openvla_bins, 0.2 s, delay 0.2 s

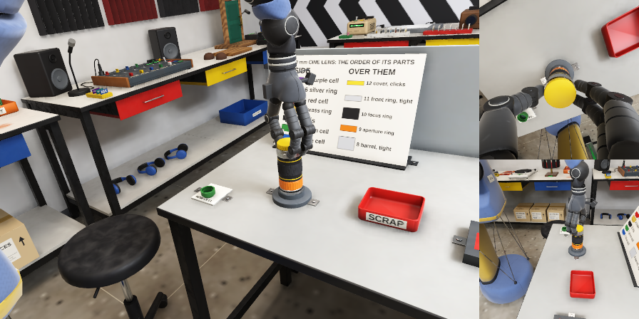R 114 -36 794, 12 90 42, 43 34 -84, 49, tips 0 -36 176, 15 36 178, -15 35 178. Camera 468, -12 -90 -43

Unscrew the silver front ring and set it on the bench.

128 128 128 121 62 96 58 128 128 128 128 128 128 128 128 128
